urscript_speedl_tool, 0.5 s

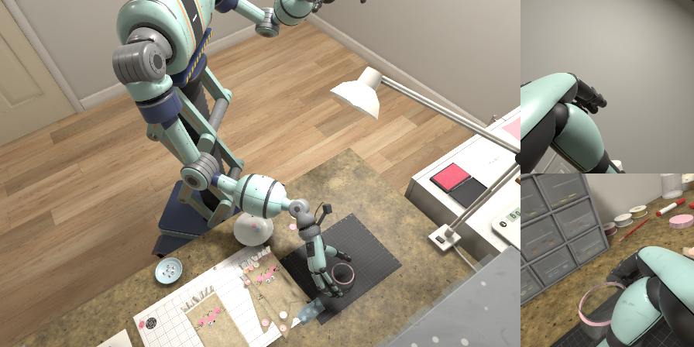R 141 990 383, 72 63 -29, -36 -2 -93, 93, tips 15 -6 125, 21 101 126, 4 102 126, -12 99 122. L 155 489 924, -15 -5 -99, -91 39 12, 96, tips 15 12 123, 21 -106 124, 4 -106 125, -13 -107 122. Camera 1044, -7 79 60, 100 9 0

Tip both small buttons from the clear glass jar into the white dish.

speedl(in_tool([0.000, 0.002, -0.043, 0.00, 0.00, 0.00]), a=5) # right
rq_move(9) # right
set_thumb([0.000, 0.000, 0.000]) # right
set_index([0.000, -0.002, 0.000]) # right
set_middle([0.000, -0.006, 0.000]) # right
set_ring([0.000, 0.000, 0.000]) # right
speedl(in_tool([0.000, 0.000, 0.000, 0.00, 0.00, 0.00]), a=5) # left
rq_move(0) # left
set_thumb([0.000, 0.000, 0.000]) # left
set_index([0.000, 0.000, 0.000]) # left
set_middle([0.000, 0.000, 0.000]) # left
set_ring([0.000, 0.000, 0.000]) # left
